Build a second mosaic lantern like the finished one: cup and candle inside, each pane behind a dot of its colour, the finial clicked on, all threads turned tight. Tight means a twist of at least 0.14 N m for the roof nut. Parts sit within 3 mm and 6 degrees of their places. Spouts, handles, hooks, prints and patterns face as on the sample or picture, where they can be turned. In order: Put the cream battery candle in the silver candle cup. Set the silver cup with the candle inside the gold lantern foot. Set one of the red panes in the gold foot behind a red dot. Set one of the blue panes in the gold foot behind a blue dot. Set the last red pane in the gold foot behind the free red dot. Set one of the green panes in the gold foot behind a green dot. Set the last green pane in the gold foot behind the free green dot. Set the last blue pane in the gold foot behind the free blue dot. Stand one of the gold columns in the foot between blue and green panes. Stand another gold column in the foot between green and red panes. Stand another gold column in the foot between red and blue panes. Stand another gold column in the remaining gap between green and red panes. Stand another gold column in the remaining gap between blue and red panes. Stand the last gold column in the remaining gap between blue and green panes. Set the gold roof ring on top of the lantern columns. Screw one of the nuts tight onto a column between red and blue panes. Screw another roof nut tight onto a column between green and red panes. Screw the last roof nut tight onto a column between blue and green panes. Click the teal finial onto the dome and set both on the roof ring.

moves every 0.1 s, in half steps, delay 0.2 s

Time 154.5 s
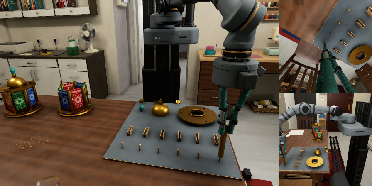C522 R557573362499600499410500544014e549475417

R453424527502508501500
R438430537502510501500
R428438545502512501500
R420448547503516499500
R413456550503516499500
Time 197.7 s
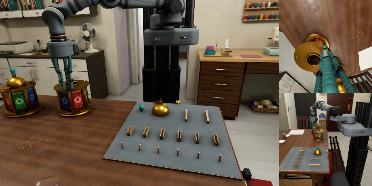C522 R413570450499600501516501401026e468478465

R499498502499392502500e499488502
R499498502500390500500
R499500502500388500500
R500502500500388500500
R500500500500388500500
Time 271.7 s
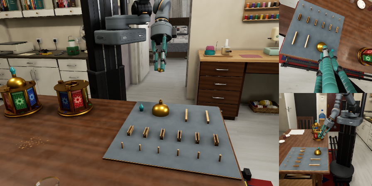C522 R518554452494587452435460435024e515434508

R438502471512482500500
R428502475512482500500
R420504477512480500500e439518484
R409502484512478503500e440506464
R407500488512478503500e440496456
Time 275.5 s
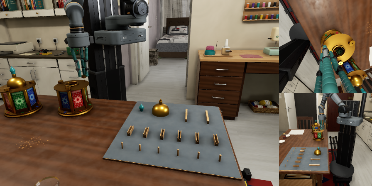C522 R424564477499600499515500401024e452441496

R498514499498490496500
R500514500498490499500
R502514501500488500500
R500510500
R501506498500496500500
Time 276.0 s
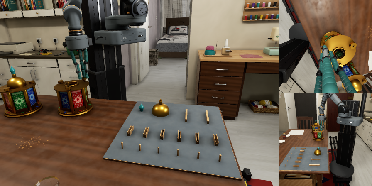C522 R424567477502600498524497403024e449443495

hold
hold
R501506498500500500510
R501506498500500500509
hold
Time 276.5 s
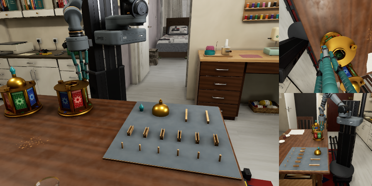C522 R424568477502600498526497404024e449443495

R500500500
hold
R499504502502500504500
R499508502506500506500
R500506500504500505485
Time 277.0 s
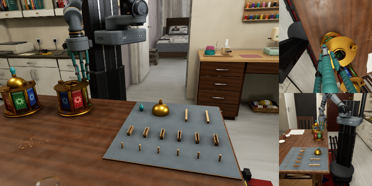C522 R424568477502600498526498404033e449444495

hold
hold
hold
hold
hold
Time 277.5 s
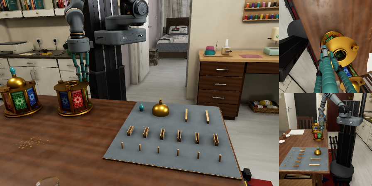C522 R424570477499600500526500404025e449444494

R500500500500500500492
hold
hold
hold
hold
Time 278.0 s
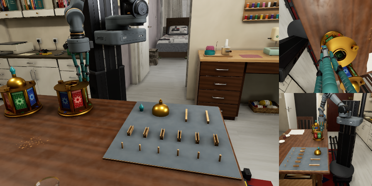C522 R424570477499600500526500404024e449444494

hold
R499500502500546500500
R499500502500592500500
R500500500500610500500
R500500500500612500500
R499500502500612500500
R499500502500612500500
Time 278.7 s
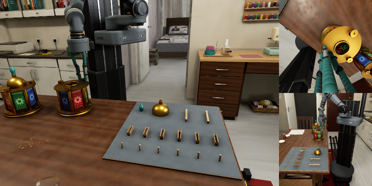C522 R424570477499600500454500411024e449444493

R499500502500612500500
R499500502500612500500e502504504
R499500502502612501500
R499500502502612501500
R499500502500612500500
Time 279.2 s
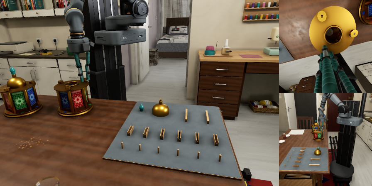C522 R424570477500600500400500495024e449445494

R499500502500612500500
R499500502502612501500
R499500502502612501500
R499500502499612502500
R499500502499612502500
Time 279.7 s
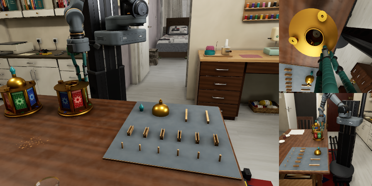C522 R424570477500600500445500584024e449445494

R499500502502612501500
R499500502502612501500e505504503
R499500502500610500500
R499500502499612502500
R499500502502612501500
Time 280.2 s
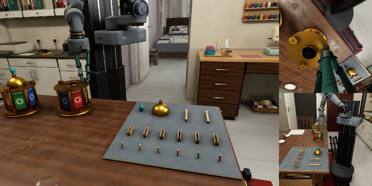C522 R424570477500600500544500590024e450445494

R499500502502612501500
R499500502502612501500
R499500502502612501500
R499500502502610501500
R499500502502612501500
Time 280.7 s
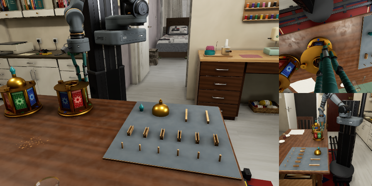C522 R424570477500600500600500507024e449445494

R499500502502612501500
R499500502502604501500
R499500502502564501500
R499500502502524501500
hold
